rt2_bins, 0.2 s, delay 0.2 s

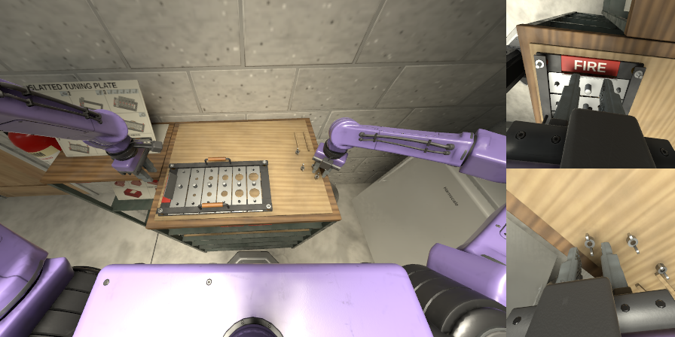R 457 -261 68, 0 0 -100, 51 86 0, 28. L 409 353 131, -1 0 -100, 100 -4 -1, 28. Base. Head 0 58. Camera 119 -1 629, 53 0 -85, 0 -100 0

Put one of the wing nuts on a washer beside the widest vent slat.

0 129 128 124 128 128 130 178 128 128 128 128 128 128 178 128 128 128 128 128
